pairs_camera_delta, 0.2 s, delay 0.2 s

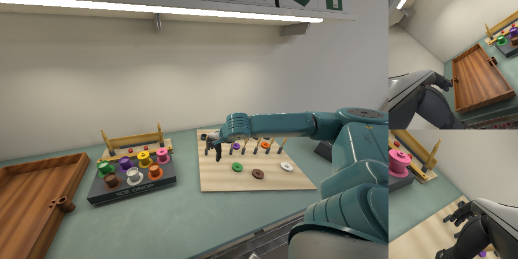R 87 103 577, 0 84 54, -28 -52 81, 63, tips 15 7 124, 24 85 125, 7 85 125. L -485 214 15, 0 84 54, 62 43 -66, 96, tips 15 12 123, 21 -106 124, 4 -106 125. Base. Head -38 33. Camera 503, 0 -84 -54

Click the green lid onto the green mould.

R: position x=+86 y=+28 z=+12 rotation rx=+0.2 ry=-12.1 rz=-7.8 grip=-1 thumb thumb_x=+0 thumb_y=+1 thumb_z=+0 index index_x=+0 index_y=+0 index_z=+0 middle middle_x=-1 middle_y=-1 middle_z=+0 | L: position x=+0 y=+0 z=+0 rotation rx=-0.1 ry=-0.1 rz=+0.0
